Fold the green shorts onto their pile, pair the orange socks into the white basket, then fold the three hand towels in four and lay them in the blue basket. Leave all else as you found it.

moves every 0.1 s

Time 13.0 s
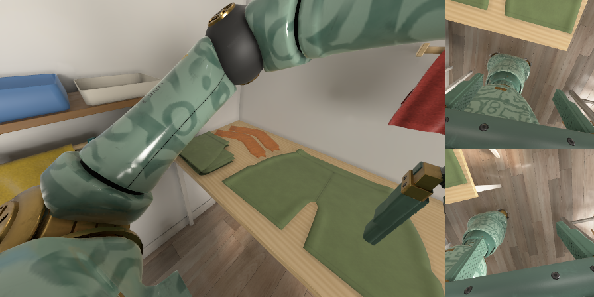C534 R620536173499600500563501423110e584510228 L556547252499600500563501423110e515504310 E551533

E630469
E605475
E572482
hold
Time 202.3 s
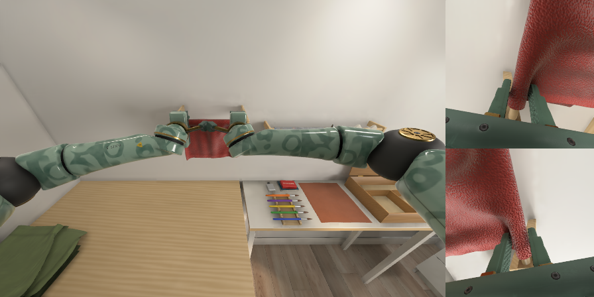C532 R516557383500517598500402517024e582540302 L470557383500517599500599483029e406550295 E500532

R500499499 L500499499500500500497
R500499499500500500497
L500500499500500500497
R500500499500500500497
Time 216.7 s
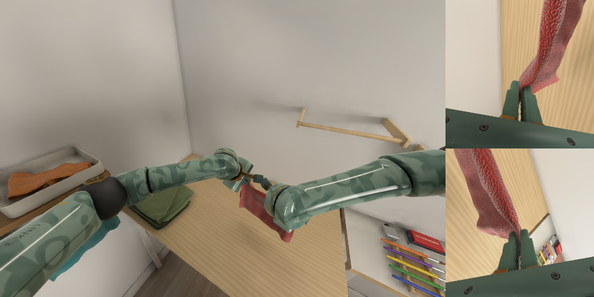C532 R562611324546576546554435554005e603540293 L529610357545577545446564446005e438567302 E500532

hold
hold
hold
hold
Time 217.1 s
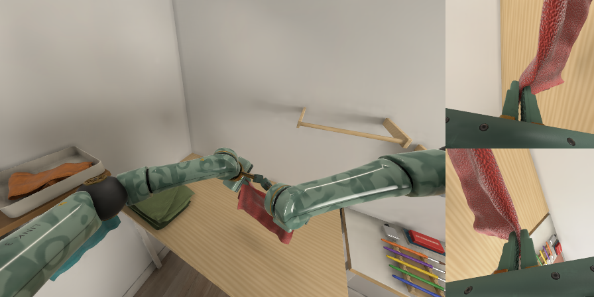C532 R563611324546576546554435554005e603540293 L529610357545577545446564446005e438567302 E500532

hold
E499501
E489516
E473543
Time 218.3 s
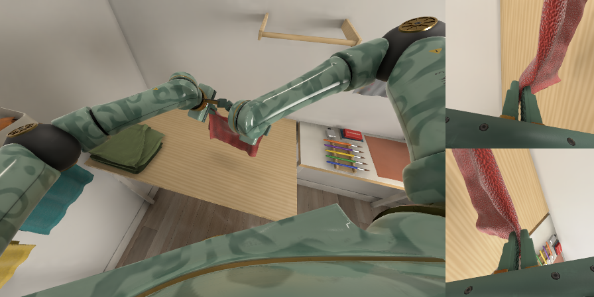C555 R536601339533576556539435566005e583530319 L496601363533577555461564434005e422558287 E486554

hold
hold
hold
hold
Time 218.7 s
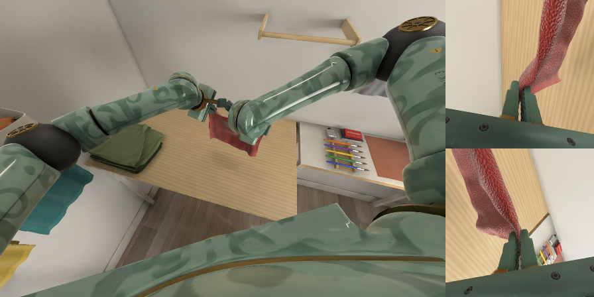C555 R536601339533576556539435566005e583530319 L496601363533577555461564434005e422558287 E486554

hold
hold
hold
hold
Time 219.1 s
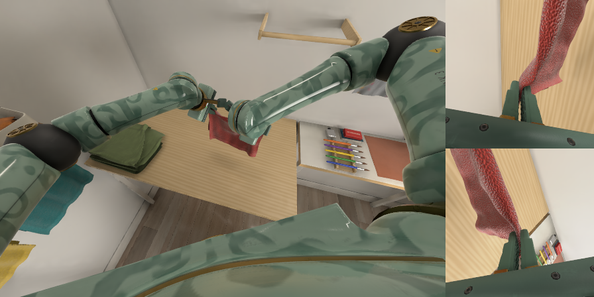C555 R536601339533576556539435566005e583530319 L496601363533577555461564434005e422558287 E486554

R501502501 L501502501
R502505502 L502506503
R503509503 L503510504
R504512504 L503512504
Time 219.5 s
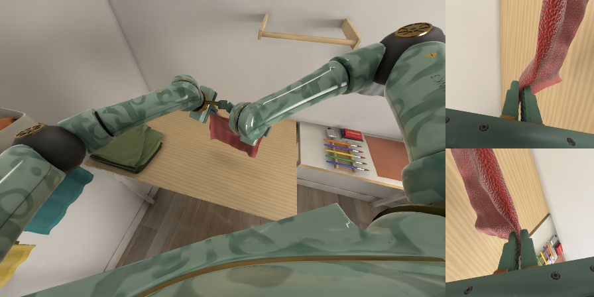C555 R537604340533576556539435566005e584532319 L496603364533577555461564434005e423559287 E486554

R503514504 L503514504
R503516504 L503517504
R502518502 L502520503
R501519501 L501520501
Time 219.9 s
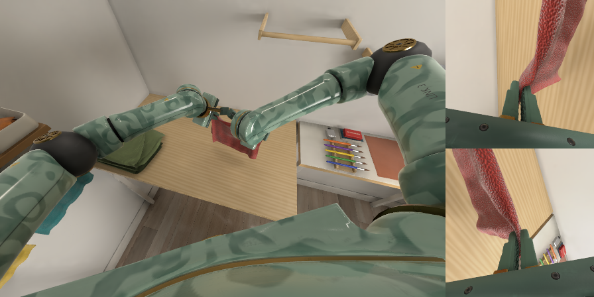C555 R538612342533576555539435566005e585538319 L498612366533577555461564434005e427563286 E486554

R500519500 L500519500
R499519497 L499518498
R497518494 L497517494
R494517490 L494517490
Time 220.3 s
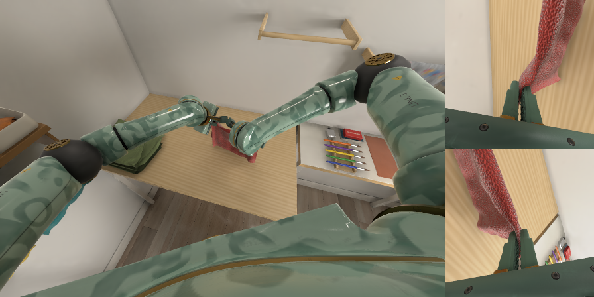C555 R538620340533576556539435565005e582544320 L497620364533577555461564434005e427567285 E486554

R492516487 L492517487
R491516485 L491517485
R492516485 L491516485
R492515486499500501500 L492516486
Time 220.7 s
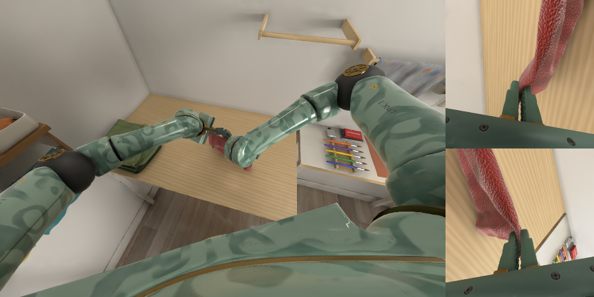C555 R535627335533576556539435565005e577549321 L494627359533576555461564434005e422572281 E486554

R492516486 L492516487
R492516486 L493516487
R492515486 L492515487
R492515486 L492515486499500501500
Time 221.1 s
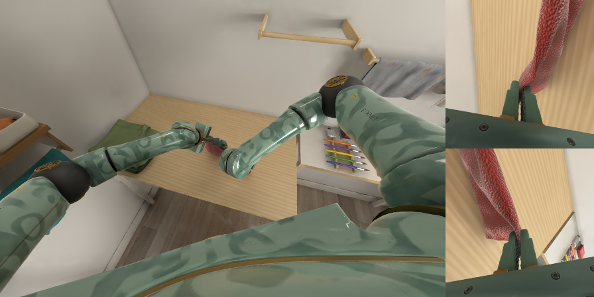C555 R531635328533577555539436566005e571554321 L490635353533577555461564434005e418576277 E486554

R492515486 L492515486
R492515486499499501500 L492516486
R492515486 L492515486
R492515486 L492515485499500500500
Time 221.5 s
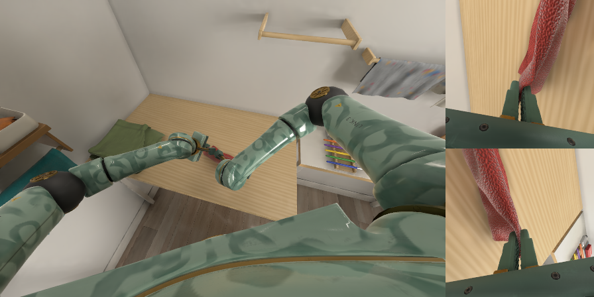C555 R528641323532577555540437566005e566560320 L487641347532577555460564434005e414580273 E486554

R492515485499500500500 L491515486
R492514486 L492515486
R492514485499500501500 L492514486499500501500
R491515485499500501500 L492515485
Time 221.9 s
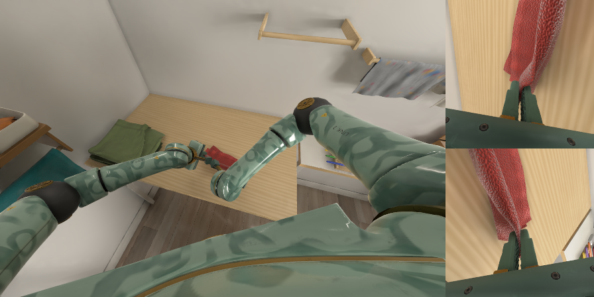C555 R524648316532578554540438567005e560566318 L483648340532578553460562433005e411583269 E486554

R491515485498500501500 L491515486498500501500
R491514485498500501500 L492515485
R492514485498499501500 L492514485499500501500
R492515485 L491514485499499501500
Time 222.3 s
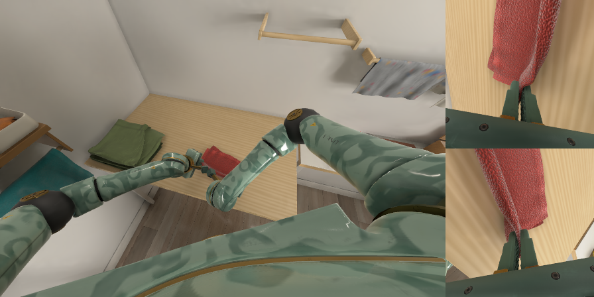C555 R520655310531580552540440569005e555572315 L479654334531580552459561432005e408586265 E486554

R492513486499500501500 L492514486498499501500
R492512488499500501500 L492513487
R493510489498500501500 L494510489
R495508491 L495508491499500501500
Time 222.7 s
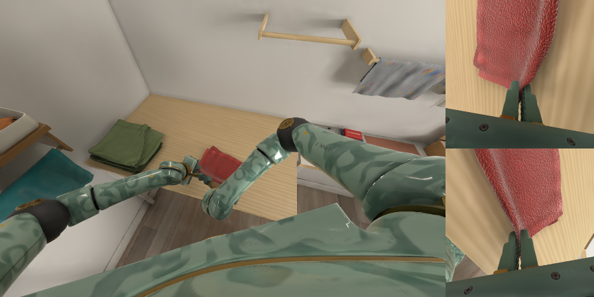C555 R517660305530581550541441569005e551577312 L476660329530581551459559431005e406588261 E486554

R496506492499500501500 L496506493
R497505495 L497505495
R499502497
L500500499
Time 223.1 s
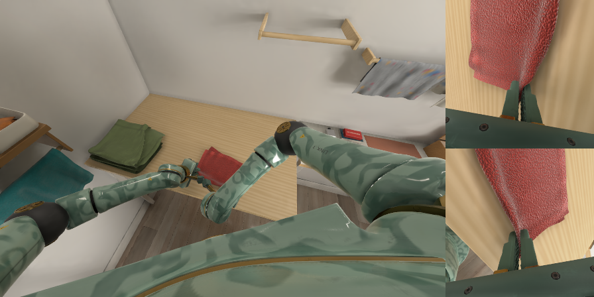C555 R516661303530581550542442570005e550579310 L475661327529581550459558430005e406589259 E486554

hold
R500500500
R500500500500500500517 L500500500500500500517
hold
hold
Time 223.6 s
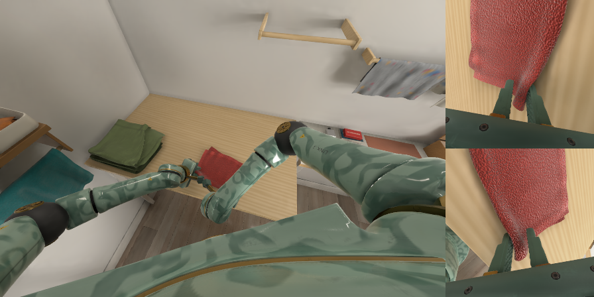C555 R516661303530581550542442570022e550579310 L475662327529581550459558430022e406589259 E486554

hold
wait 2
R497500496499500501500 L498499495499500500500
R494500491498500501500 L495499490498500501500
R492499486498500501500 L492500486498500501500
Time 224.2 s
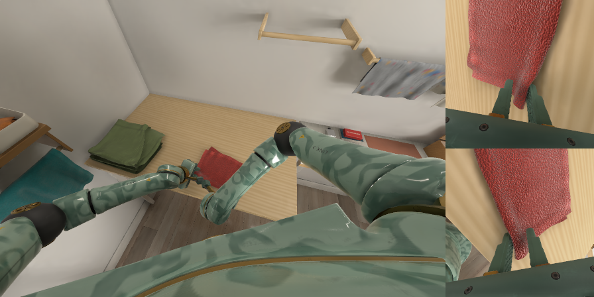C555 R515662302529582549542443570022e549579310 L474661326529582550459558430022e404589259 E486554

R491499483497500502500 L491500483497500502500
R492498484496499502500 L491498486496500503500
R495495488495500503505 L491495491494500503504
R498485491493500504500 L492484495493500503500
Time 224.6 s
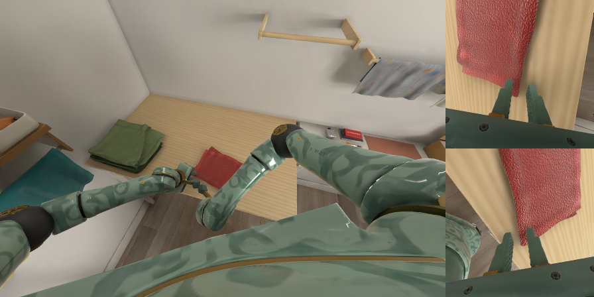C555 R511660295526586544544449574028e548580309 L470660320526586544456551426027e400587257 E486554

R501474492492500504500 L492473498492500504503e491477514
R504471493492499504503 L494471499492500505500
R505475496493498504504 L497475499493499504500
R505482499495496503500 L499480500494495502500
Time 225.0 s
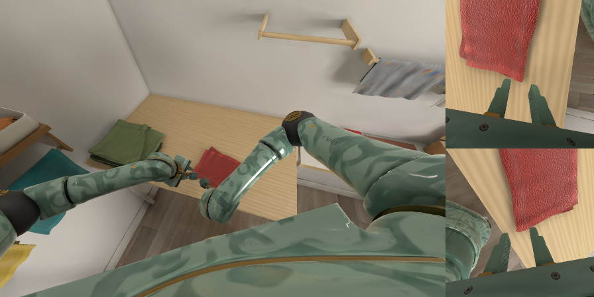C555 R512650292520591535546459579031e555573314 L467651319521591536454541421030e398578263 E486554

R505487501496493502500 L500485500495492500503
R505489504497491501500 L501489499496492499500
R506489507497490501503 L501489500497492499500
R507490510497491501500 L501490500497491499500
